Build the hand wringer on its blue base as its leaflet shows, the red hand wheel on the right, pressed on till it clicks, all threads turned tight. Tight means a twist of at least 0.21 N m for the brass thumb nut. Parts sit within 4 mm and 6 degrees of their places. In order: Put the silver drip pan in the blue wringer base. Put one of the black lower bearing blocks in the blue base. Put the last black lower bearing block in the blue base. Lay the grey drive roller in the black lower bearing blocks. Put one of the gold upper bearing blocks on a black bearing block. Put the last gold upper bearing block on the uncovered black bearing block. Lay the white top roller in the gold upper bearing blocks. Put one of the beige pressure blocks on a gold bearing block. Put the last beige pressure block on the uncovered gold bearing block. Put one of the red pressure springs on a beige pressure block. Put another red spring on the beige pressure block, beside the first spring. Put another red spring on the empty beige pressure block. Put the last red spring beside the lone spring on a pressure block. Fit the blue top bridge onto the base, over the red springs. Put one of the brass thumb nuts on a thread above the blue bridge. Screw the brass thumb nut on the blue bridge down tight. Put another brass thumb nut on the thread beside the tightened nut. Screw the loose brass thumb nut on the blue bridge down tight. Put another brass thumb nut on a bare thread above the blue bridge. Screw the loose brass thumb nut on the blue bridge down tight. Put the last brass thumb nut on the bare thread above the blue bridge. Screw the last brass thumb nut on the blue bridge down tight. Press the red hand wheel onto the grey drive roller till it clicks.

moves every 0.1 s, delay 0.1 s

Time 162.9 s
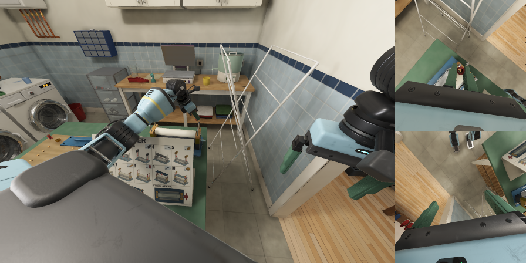C539 R564565285500600500411500546110e622544248 L504604403546587519539500408015e436577331 E527540

L499501500
hold
hold
hold
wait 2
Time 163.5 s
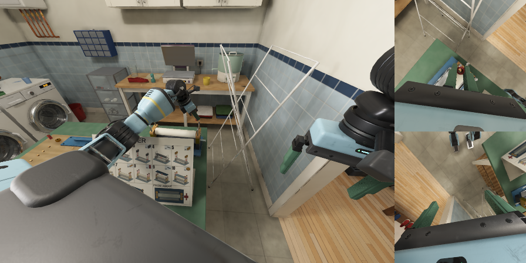C539 R564565285500600500411500546110e622544248 L504604403546586519539500408015e436577331 E527540

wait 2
Le493492502
Le489485504
Le488483504
L499500500e490484503
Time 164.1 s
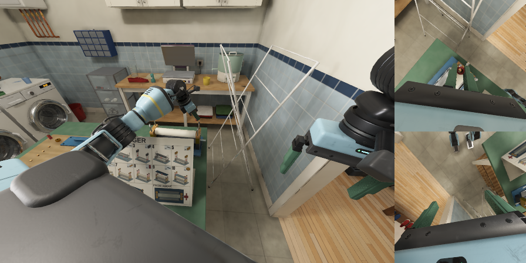C539 R564565285500600500411500546110e622544248 L504604403546587519539500408015e434574332 E527540

Le491484503
Le492484503
Le493484503
L499500500e494483502
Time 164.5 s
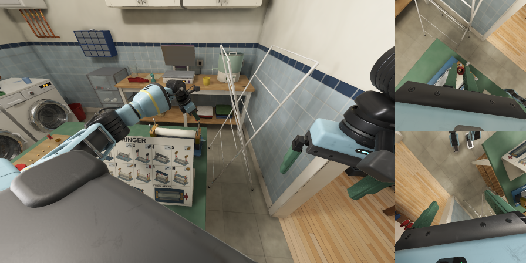C539 R564565285500600500411500546110e622544248 L504604403546587519539500408015e430567333 E527540

L499499501e495482502
Le496483502
Le496484501
L500499500e497483501
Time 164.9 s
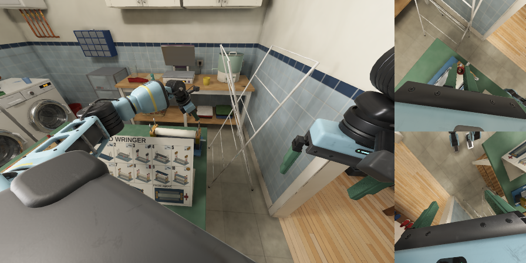C539 R564565285500600500411500546110e622544248 L504604403546587519539500408015e428560334 E527540

L499499500500499500500e498483501
Le499484501
Le500484501
Le501483500
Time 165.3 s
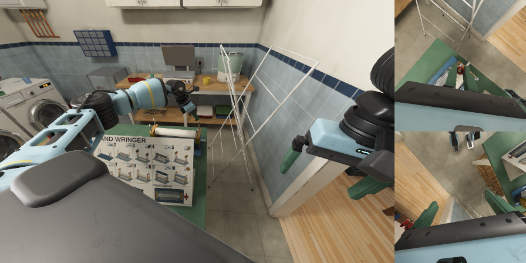C539 R564565285500600500411500546110e622544248 L504604403546587520539500408015e427551335 E527540

Le502484500
hold
hold
hold
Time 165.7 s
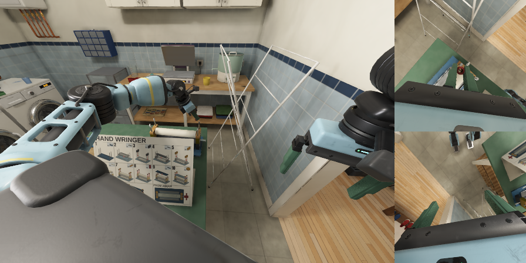C539 R564565286500600500411500546110e622544248 L504604403546587520539500408015e427547335 E527540

hold
L504501501
L509503501
L511504501
L508503502501500501500
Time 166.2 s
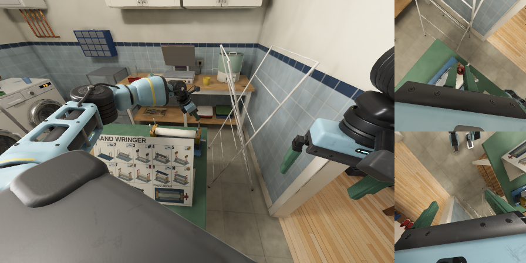C539 R564565286500600500411500546110e623544248 L506605403546587519539500408015e429547335 E527540

L504504501
L501507500
L500509500
L500509500
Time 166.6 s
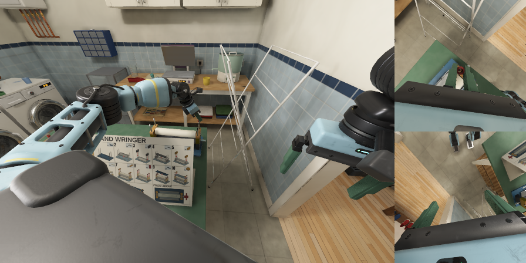C539 R564565286500600500411500546110e622544248 L508607404545587520539501408015e431548336 E527540

L500508500
L500508500
L500508500
L500508500
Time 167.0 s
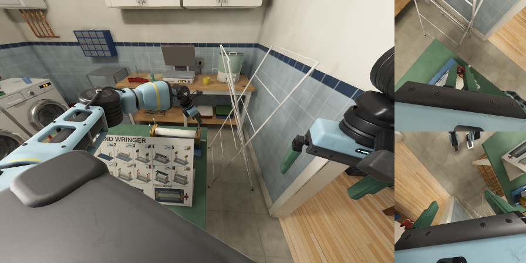C539 R564565286500600500411500546110e622544248 L508610404545587520539501408015e432550336 E527540

hold
hold
hold
L499506500
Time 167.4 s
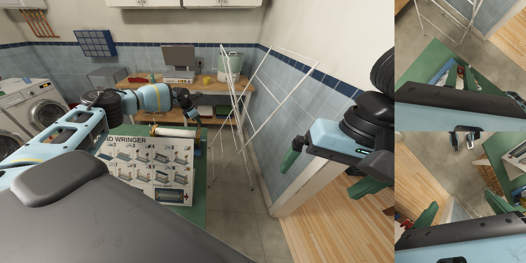C539 R564565286500600500411500546110e622544248 L508612404545587520539501408015e432551336 E527540

L499513500
L500516500
L500514500
L500511500
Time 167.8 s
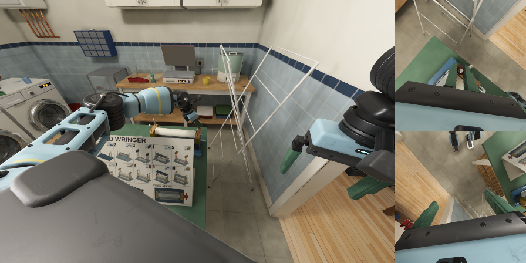C539 R564565285500600500411500546110e622544248 L508618404545587520539501408015e433554335 E527540

L500508500
hold
L500501500500500500514
hold
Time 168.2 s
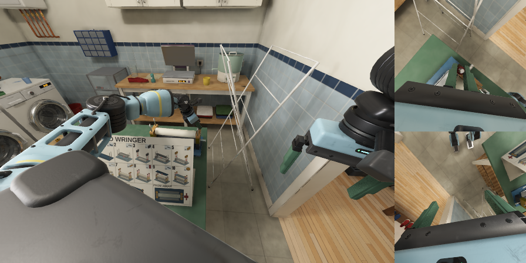C539 R564565286500600500411500546110e622544248 L508620404545587520539501408015e433555335 E527540

hold
hold
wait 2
L494491498
L486482496499500501500
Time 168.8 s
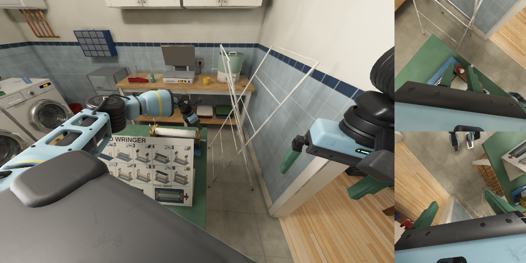C539 R564565286500600500411500546110e622544248 L508620404545587520539501408029e433555335 E527540

L473476494499501502500e475481496
L462476491498501503500
L453478490498501503500
L450482489498501503500
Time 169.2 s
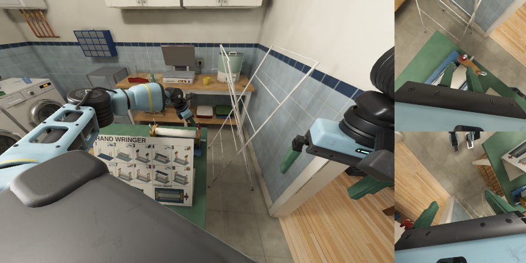C539 R564565286500600500411500546110e622544248 L497611401543588519538501408029e423549334 E527540

L448485489498501503500
L448486489498501503500
L448488489498502503500
L448488490498502503500
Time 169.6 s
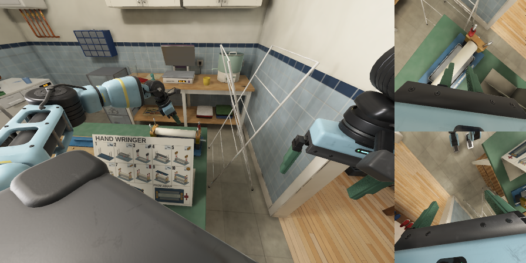C539 R564565286500600500411500546110e622544248 L475604397540590516537501407029e406545327 E527540

L447489490498501503500
L447490489498501503500
L447492488498501503500
L448493487498501503500
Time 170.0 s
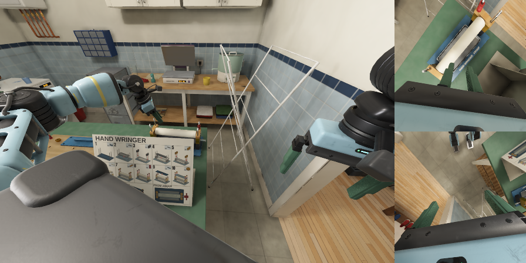C539 R564565286500600500411500546110e622544248 L452599392536592514535500406029e393545318 E527540

L447494486498501503500
L447495485499501503500
L448497483499502504500
L449499481498502504500
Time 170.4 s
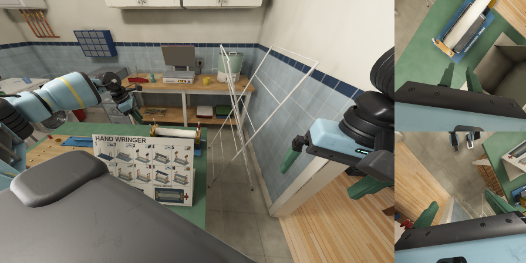C539 R564565286500600500411500546110e622544248 L429597387532594512534500406029e382546308 E527540

L450500479498501503500
L450502477498501503500
L451504475498502504500
L452506474498502504500
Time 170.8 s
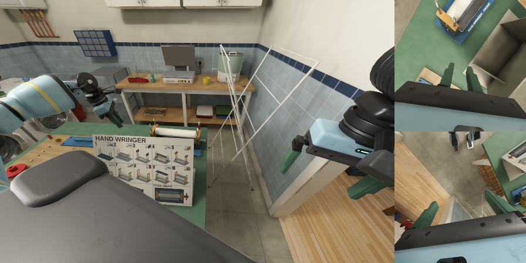C539 R564565286500600500411500546110e622544248 L407597378527596509532500405029e374548297 E527540

Re500499500 L453508473499501504500e486510472
L454509471499501503500e487511472
L457511469498501503500e488511470
L457513467498501504500
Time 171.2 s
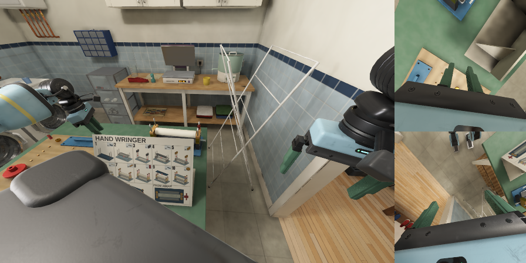C539 R564565286500600500411500546110e622543248 L384600365522597507529500404029e366553282 E527540

L459514467499502504500
L460516465498502504500
L462516464499501503500e493507469
L463517464499501503500e495508468
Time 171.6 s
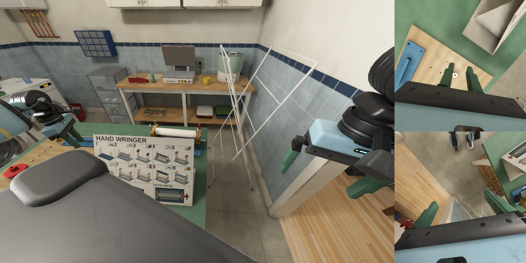C539 R564565286500600500411500546110e623544248 L369606352517598505527500404029e364555272 E527540

L464518463499501503500e497508469
L464519463499502503500e498505471
L464518463499502503500e499505471
L464518463499501504500e499503474
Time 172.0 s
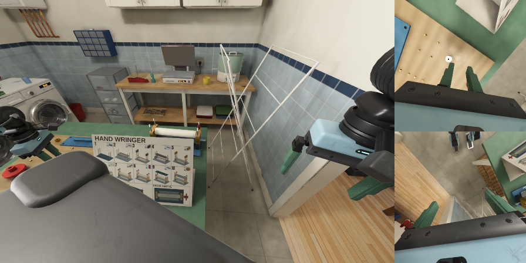C539 R564565285500600500411500546110e622544248 L353613336513599503526500403029e362557258 E527540

L465521463499501504500e500503476
L465523464499502503500e501504479
L468528466499502503500e501506485
L471533470499501504500e502508488
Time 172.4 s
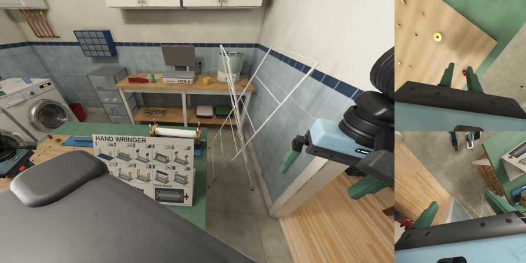C539 R564565286500600500411500546110e623544248 L337622321508600502523500403029e362560248 E527540

L477538476499501505500e502510493
L484538484499502504500e502512499
L491531491499501503500e502511502
L496521497499501502500
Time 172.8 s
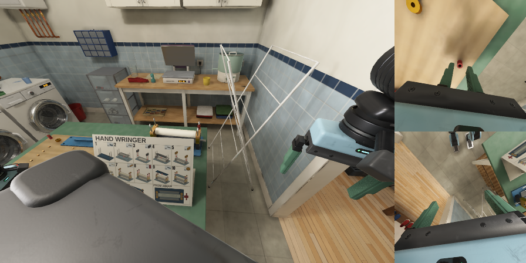C539 R564565286500600500411500546110e623543248 L327638310502600500521500402029e363564245 E527540

L499510499
L500503500500500501500
hold
hold
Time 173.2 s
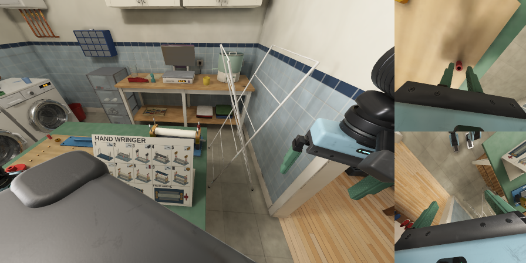C539 R564564285500600500411500546110e622543248 L326643309500600499521499402029e363565245 E527540

hold
L498507501501500500500
L497513501
L497515502
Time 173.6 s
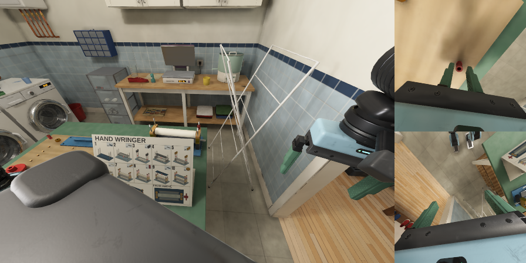C539 R564564285500600500411500546110e622543248 L325646309500600500521500402029e363567246 E527540

L499513501
L500508500
hold
hold
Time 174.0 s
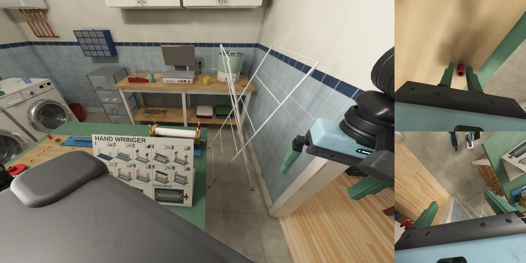C539 R564564285500600500411500546110e622543248 L325650310500600500521500402029e363568248 E527540

L500500500500500500478
L500500500
hold
hold
L500499500
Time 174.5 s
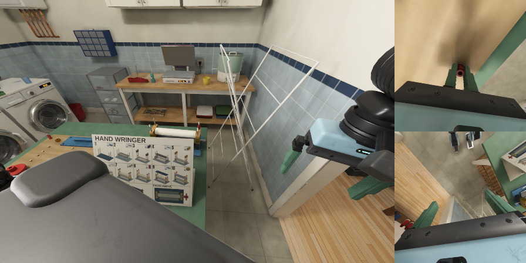C539 R564564285500600500411500546110e622543248 L325650310500600500521500402015e363568248 E527540

L500493500
L500486500
L500480500e499495494
L500478500
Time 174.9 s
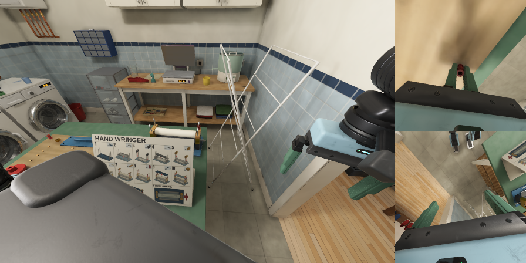C539 R564564285500600500411500546110e622543248 L325647310500600500521500402015e363566247 E527540

L500481500
L500487500
L500494500
hold
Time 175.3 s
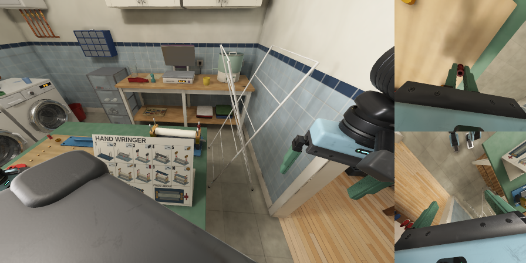C539 R564565285500600500411500546110e622544248 L325639310500600500521500402015e363564245 E527540

L500500500
hold
L500498501
L502489503500499500500
L506479506
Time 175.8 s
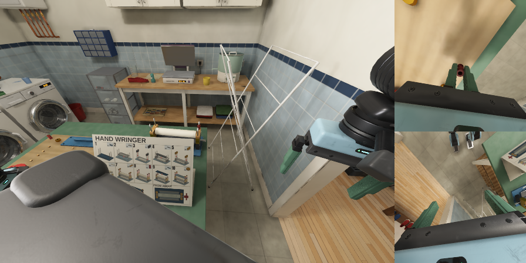C539 R564565285500600500411500546110e622544248 L325638310500600500521500402015e363564245 E527540

L515470514501499500500e498491500
L524466524e498491505
L531468531500499500500e498491512
L534472534e498492518
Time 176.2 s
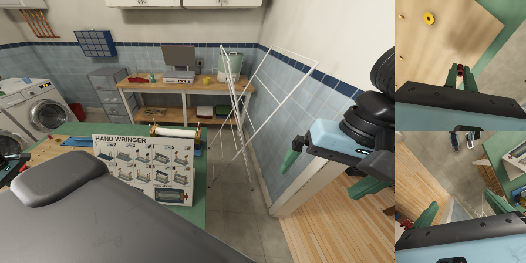C539 R564565285500600500411500546110e622544248 L333625317500600501522501402015e362560245 E527540

L536475535e498493522
L537477536e499494526
L537479537e500495529
L537481537500501500500e502496532
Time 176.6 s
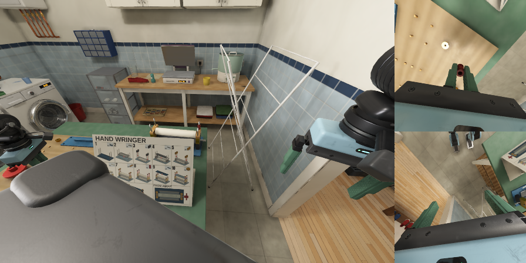C539 R564565285500600500411500546110e622543248 L349615332500600500523500403015e361556254 E527540

L538481538e503494534
L538483537e505495537
L539483537
L540486536500501500500
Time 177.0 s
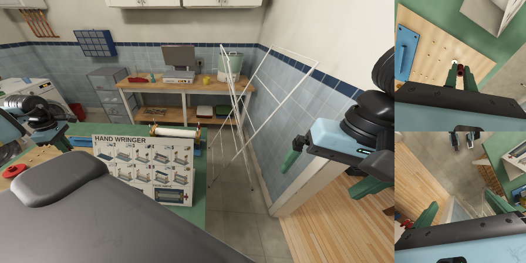C539 R564564285500600500411500545110e622543248 L365606348500600501522501402015e363554268 E527540

L542486535
L544486533501501500500
L545488531501501500500
L546490529500501500500
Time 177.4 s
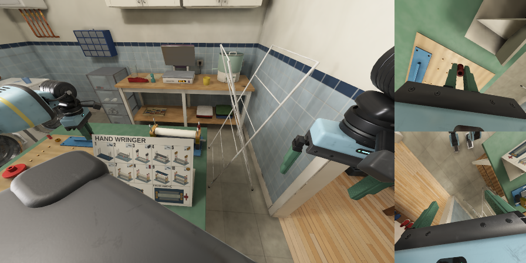C539 R564564285500600500411500546110e622543248 L384601362500600501520501402015e367550284 E527540

L548491528500501500500
L549492526
L550494523500501500500
L551496521e525491532
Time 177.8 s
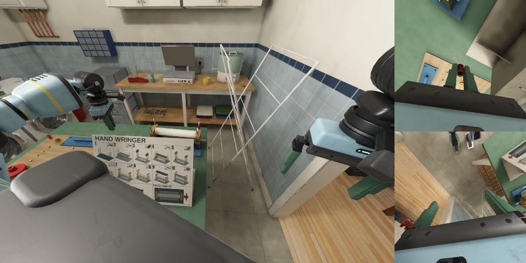C539 R564564285500600500411500546110e622543248 L405597374500600500519500402015e375548300 E527540

L553497519501501500500
L553498517
L554502513500501500500
L555502511
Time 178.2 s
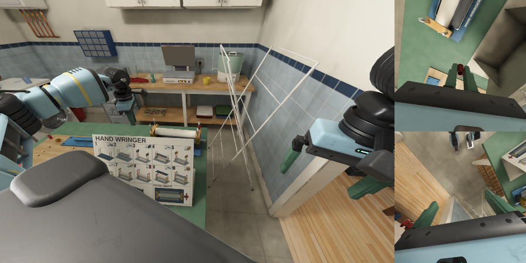C539 R564565286500600500411500546110e622543248 L428596382500600501518501402015e387545313 E527540

L555503509501501500500
L555505507501501500500
L556506505e535497521
L556506504500501500500e537497520
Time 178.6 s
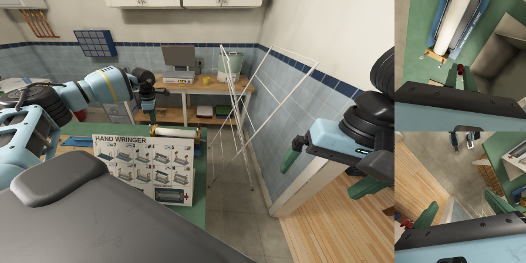C539 R564565286500600500411500546110e622544248 L452598385500600500517500401015e400544324 E527540

L556506504e539499518
L555508504500501500500e541501516
L555506504501501499500
L554507504501501500500
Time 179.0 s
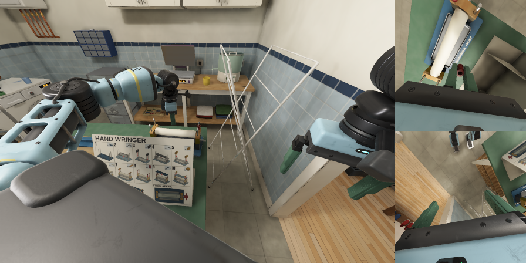C539 R564564285500600500411500546110e622543248 L476601386500600500515500401015e417543332 E527540

L553506504501501500500
L549505503
L537505502500501500500
L523503502
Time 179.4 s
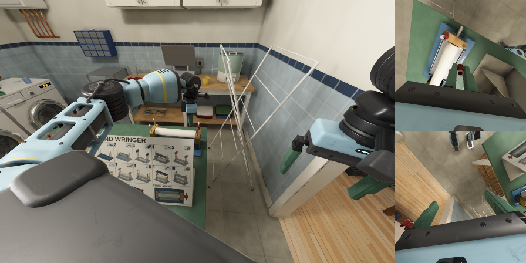C539 R564565285500600500411500546110e622543248 L497604387500600500514500401015e437545336 E527540

L511501501
hold
hold
hold
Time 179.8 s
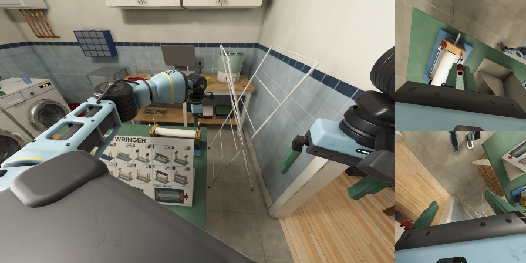C539 R564565285500600500411500546110e622543248 L502604388500600500514500401015e444545336 E527540

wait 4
L504502501
L507504501
L508505500
L506504500
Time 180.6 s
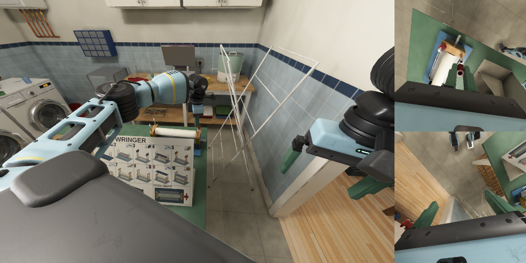C539 R564565285500600500411500546110e623544248 L503605388500600500514500401015e446546336 E527540

L504505500
L501507501
L500509501
L500509500
